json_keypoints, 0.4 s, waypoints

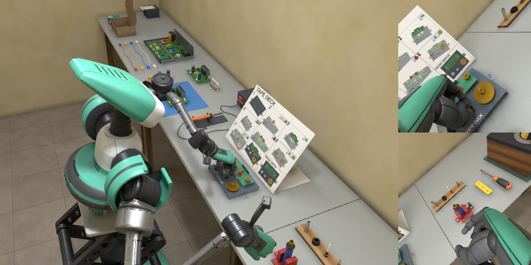R 360 -423 202, 32 72 -61, 53 -67 -52, 13, tips 15 27 124, 15 67 125, 6 43 74, -10 40 66, -22 39 60. L 471 -24 52, 7 -1 -100, -95 30 -7, 2, tips 15 -34 124, 17 -57 126, 7 -45 63, -10 -43 56, -22 -42 51. Base. Camera -103 -985 1096, 34 73 -60, 91 -41 2
{"right": {"points": [321.1, -510.0, 274.7, 351.3, -412.2, 210.1, 368.7, -434.2, 193.2], "thumb": [14.9, 27.2, 124.4], "index": [15.2, 66.7, 125.0], "middle": [6.2, 43.1, 74.3], "ring": [-9.7, 40.1, 66.2], "little": [-21.5, 39.0, 59.8]}, "left": {"points": [462.4, -22.3, 171.8, 460.7, -20.6, 51.3, 481.6, -27.1, 52.9], "thumb": [15.4, -34.2, 124.4], "index": [16.6, -56.9, 125.9], "middle": [6.6, -45.4, 62.5], "ring": [-10.2, -43.4, 55.6], "little": [-21.8, -41.9, 50.7]}, "base": [0.0, 0.0, 0.000]}

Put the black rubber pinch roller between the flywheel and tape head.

{"right": {"points": [321.1, -510.0, 274.7, 351.4, -412.2, 210.0, 368.7, -434.0, 193.2], "thumb": [15.1, 26.9, 124.4], "index": [15.1, 66.5, 124.9], "middle": [6.6, 43.5, 73.9], "ring": [-9.8, 39.9, 65.4], "little": [-21.3, 39.0, 59.9]}, "left": {"points": [462.7, -22.4, 165.1, 461.8, -20.9, 44.7, 481.1, -27.0, 46.2], "thumb": [17.4, -43.2, 121.4], "index": [17.9, -47.0, 122.7], "middle": [6.5, -44.6, 63.2], "ring": [-10.3, -43.7, 55.4], "little": [-21.1, -41.1, 51.2]}, "base": [0.1, 0.1, 0.000]}
